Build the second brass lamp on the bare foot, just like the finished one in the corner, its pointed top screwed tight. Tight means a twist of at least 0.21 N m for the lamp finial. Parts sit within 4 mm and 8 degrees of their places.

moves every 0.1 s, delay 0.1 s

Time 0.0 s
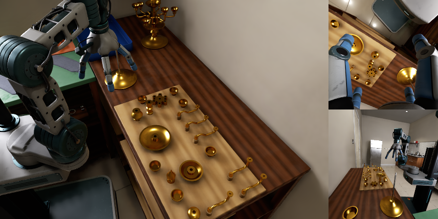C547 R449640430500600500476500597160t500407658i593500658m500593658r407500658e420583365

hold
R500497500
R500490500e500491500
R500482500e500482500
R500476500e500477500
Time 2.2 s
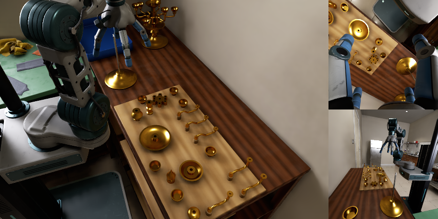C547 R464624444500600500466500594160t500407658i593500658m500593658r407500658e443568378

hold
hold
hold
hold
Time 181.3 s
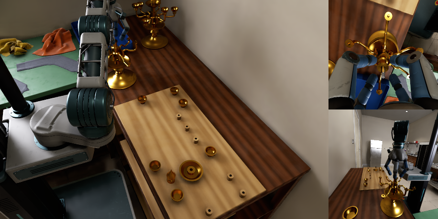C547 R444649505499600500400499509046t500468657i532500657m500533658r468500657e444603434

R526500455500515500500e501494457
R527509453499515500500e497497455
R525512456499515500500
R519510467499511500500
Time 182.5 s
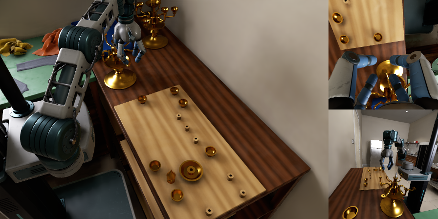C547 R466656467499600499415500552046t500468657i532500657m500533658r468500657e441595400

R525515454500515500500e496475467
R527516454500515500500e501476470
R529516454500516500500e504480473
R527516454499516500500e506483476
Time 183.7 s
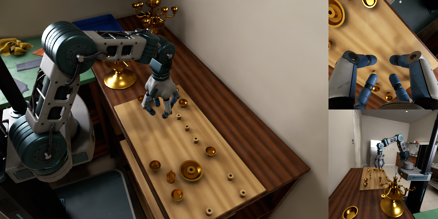C547 R498676411499600500464500593046t500468657i532500657m500533658r468500657e447581371

R527517455500516500500e511510486
R527517456499515499500e511511487
R526517455499515499500e513512486
R526518455500515499500
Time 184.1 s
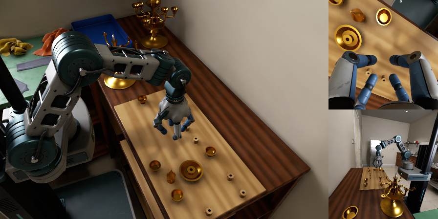C547 R509684392499600500487500599046t500468657i532500657m500533658r468500657e452586365

R526518456500515499500
R523518461500514499500
R519519469500512500500
R514517477500509500500
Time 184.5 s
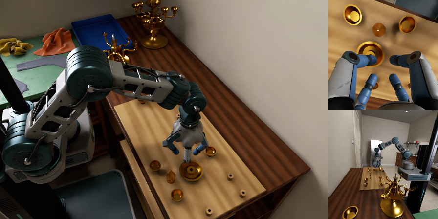C547 R520693373499600501510500599046t500468657i532500657m500533658r468500657e460591359

R508514486
R504510493499502499500
hold
hold
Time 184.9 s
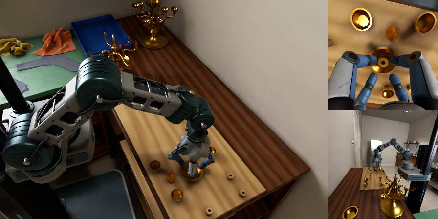C547 R523697369500600500515500599046t500468657i532500657m500533658r468500657e463593358

hold
R500505500t500504500i496500500m500495500r504500500
R500511500
R500516500i496500500r504500500
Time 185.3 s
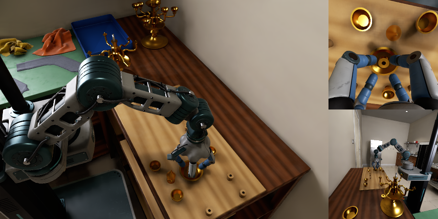C547 R523699369500600500515500599040t500470657i530500657m500530658r470500657e464594358

R500517501t500506498i489500496m500488496r512500496
R500514501t500500501i499500500m500498500r501500500
R501509500t500507498i489500496m500489496r511500496
Rt500498501i504500502m500505502r495500502
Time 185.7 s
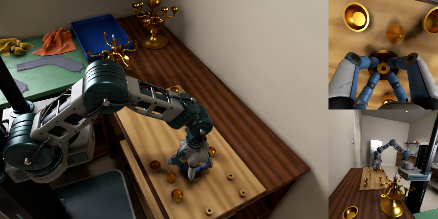C547 R523705369500600500515500599031t500473657i524500656m500524656r476500656e466597358

R500501500
Ri506500502m500507502
Ri503500501m500503501e496503498
R500500500m500501500
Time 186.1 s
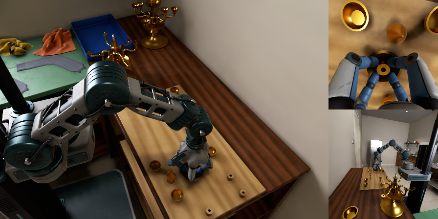C547 R523705369500600500515500599036t500472657i528500657m500527658r473500657e466597358

Rm500501500
hold
Rt500504500i495500500m500495500r504500500
hold
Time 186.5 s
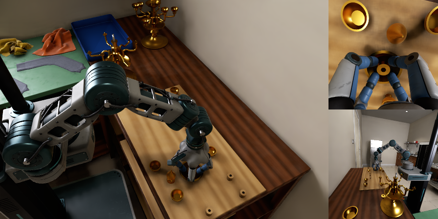C547 R523705369500600500515500599035t500473657i528500658m500527657r473500657e466598358

Rt500504500i495500500m500495500r505500500
Rt500504500i495500500m500495500r505500500
Rt500504500i495500500m500495500r505500500
Rt500502500i499500500m500498500r505500500
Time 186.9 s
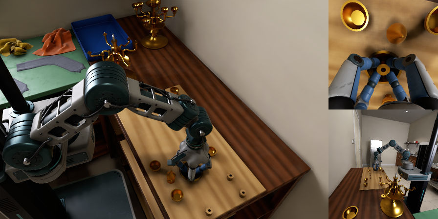C547 R523705369500600500515500599025t500478658i523500658m500522658r478500658e466598358

Rt500504498i492500496m500492496r507500497
Rt500509495i484500492m500485492r515500492
Ri484500492m500485492
Rr513500493
Rr512500494
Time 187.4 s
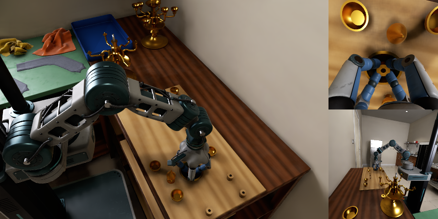C547 R523706369500600500515500599021t500480656i520500657m500519657r481500657e466598358

hold
Ri487500494
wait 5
R499494500
R499489502500499500500
R494486510500497500500
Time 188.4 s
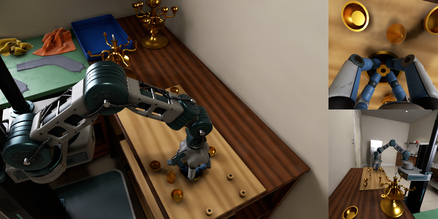C547 R523703369500600500514500599021t500480656i520500657m500519657r481500657e465596358

R489485519500495500500
R483482530500492500500t500508496i485500492m500485492r514500492e484488512
R478480537500489500500t500510495i483500491m500483491r516500491e479486514
R475479541500487500500t500511495i481500490m500481490r518500490e481486516
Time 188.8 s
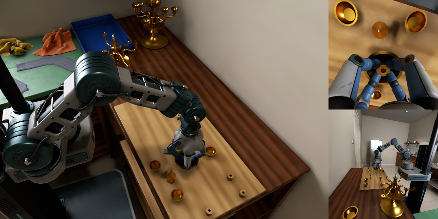C547 R516696381500600500503500600020t500480656i520500657m500519656r481500656e458591363

R474479543500486500500e481486516
R474479544500486501500
R473479544500487501500
R474479544500487500500
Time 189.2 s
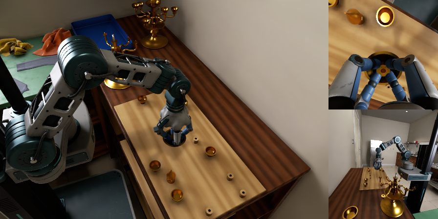C547 R504687401501600500481501598020t500480656i520500656m500519656r481500656e451585370

R474479544500487500500
R474479544500487501500
R475480544500486501500e490496514
R475480544501486501500e490499513
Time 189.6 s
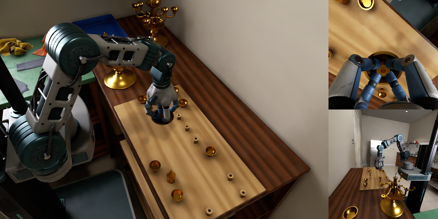C547 R494679418501600499464501593020t500480656i520500656m500519656r481500656e446581375

R473479544501487500500e493496514
R474479544500487500500e498493515
R475479544500487500500e501494516
R475480544500487501500
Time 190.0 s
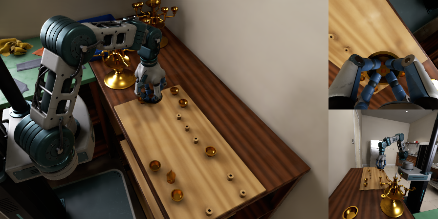C547 R483670437501600500447500585020t500480656i520500656m500519656r481500656e444579382

R474479543500486501500
R474479543500486500500
R474480544500487500500
R474480544500487500500
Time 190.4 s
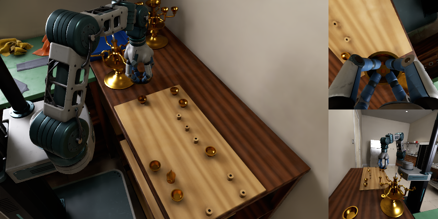C547 R472662455500600500431501572020t500480656i520500656m500519656r481500656e445579391

R475480544500487500500e502506528
R474479544501487500500e501508530
R474479544501487500500e501509532
R474480544500486500500
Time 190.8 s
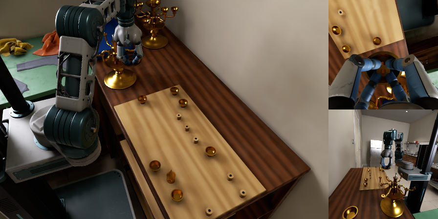C547 R461653474501600500418501557020t500480656i520500656m500519656r481500656e446582404

R475480544500486500500
R474480544500487500500
R474480543501487500500
R475481543501487500500
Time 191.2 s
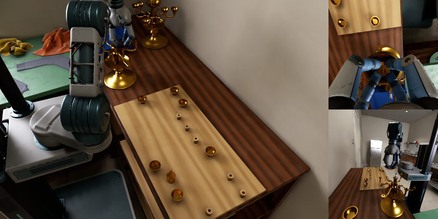C547 R450645493500600500408500540020t500480656i520500656m500519656r481500656e446585421

R476482541500488500500
R479486535500491500500
R483491527501495500500e488484526
R490497514
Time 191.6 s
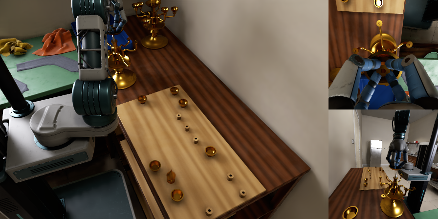C547 R441638509500600500404500527020t500480656i520500656m500519656r481500656e443583437

R495504506
R500505500500500500500
hold
hold
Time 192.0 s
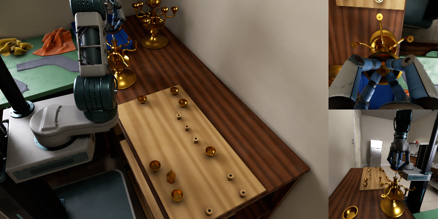C547 R440640509500600500404500527020t500480656i520500656m500519656r481500656e442584438

hold
hold
hold
R500500500
R500501500
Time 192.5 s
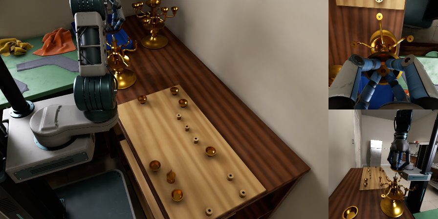C547 R440640509500600500404500527020t500480656i520500656m500519656r481500656e442584438

R500503500
R500504500
R500505500
R500504500
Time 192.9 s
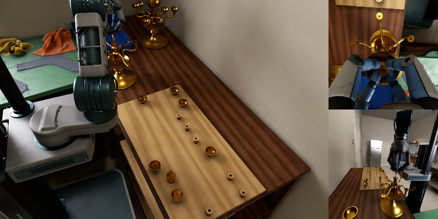C547 R440642510500600500404500527020t500480656i520500656m500519656r481500656e442586439

R500504500500500501500
R500504499
R500505499
R499504500
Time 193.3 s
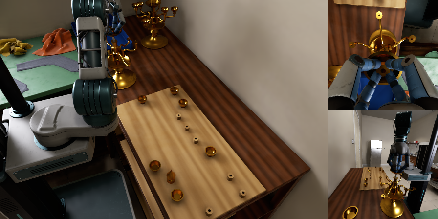C547 R440644510499600500404499527020t500480656i520500656m500519656r481500656e442590439

R500505500
R500504500
R500504500
R500504500
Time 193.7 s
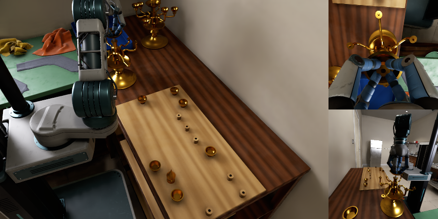C547 R440646510499600500404499527020t500480656i520500656m500519656r481500656e442593439

R500504499
R500504499
R500505500
R500505500
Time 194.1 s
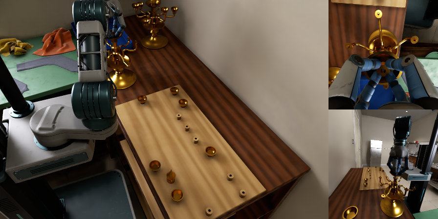C547 R440648510499600500404499527020t500480656i520500656m500519656r481500656e441595439

R500504500
R500504499
R500504499
hold
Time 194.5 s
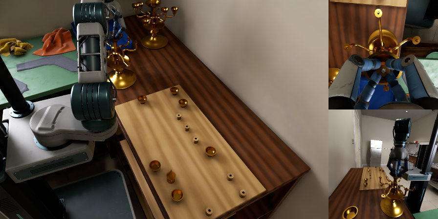C547 R440651510499600500404499527020t500480656i520500656m500519656r481500656e441597439

R500500500
hold
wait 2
R500500500t500508497i486499493m500486493r514499493
Rt500503499i495500498m500495498r505500498
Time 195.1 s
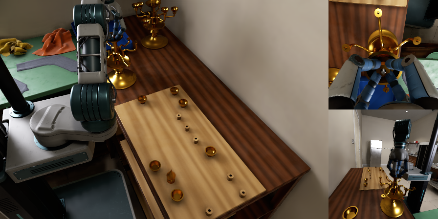C547 R440651510499600500404499527020t500480656i520500656m500519656r481500656e441597439

Rt500499500i501500500m500501500r499500500
Rt500497500i503500500m500503500r497500500
hold
hold
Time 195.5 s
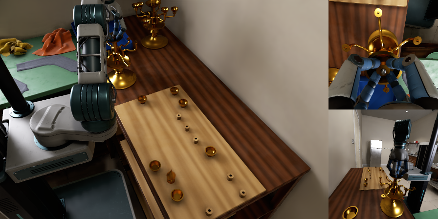C547 R440651510499600500404499527026t500477657i523500657m500522657r478500657e441597439

hold
hold
R500499500t500500499
R500496500r501500499
R500493499
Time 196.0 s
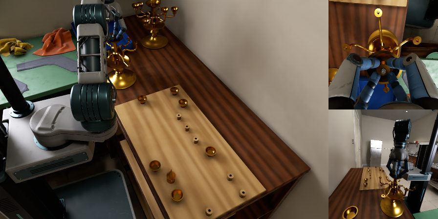C547 R440650510499600500404499527028t500476656i524500657m500523657r477500657e441596439

R500491499i499500499m500499499
R500491500t500501500
R500494500t500500501i501500500m500502500r498500500
Rt500499501i502500501m500503501r497500501
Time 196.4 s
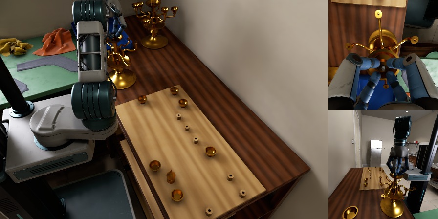C547 R440647510499600500404499527026t500477656i523500656m500522656r478500656e441593439

Rt500498501i503500501m500503501
Rt500498501m500502501r498500501
Rm500502501r498500501
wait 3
Re502501499
R500499500t500494500i507500500m500506500r494500500e502504500
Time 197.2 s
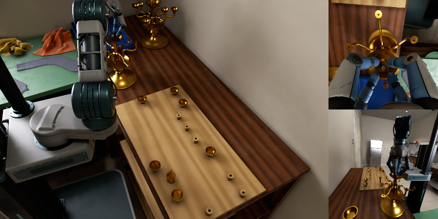C547 R440647509499600500404499527032t500474657i526500657m500526658r474500657e442593439

R500494500t500493500m500507500r493500500e502500501
R500488499e502495500
R502485494500502500500e503493495
R506482487500504500500
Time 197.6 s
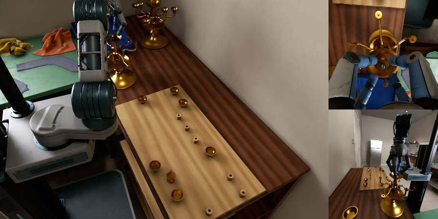C547 R440644509499600500404499527045t500468657i532500657m500532658r468500657e443592438

R513487471500508500500
R518498458500512500500
R521506452500514500500
R522511450499514500500
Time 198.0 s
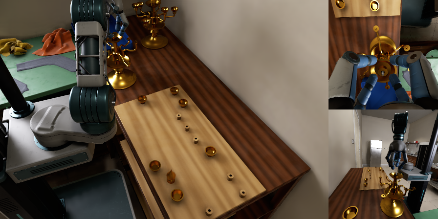C547 R446641496499600500408499540046t500468657i532500657m500532658r467500657e444587422

R522515450499514500500
R521516453499514500500
R515512464499511500500
R512508477499507500500
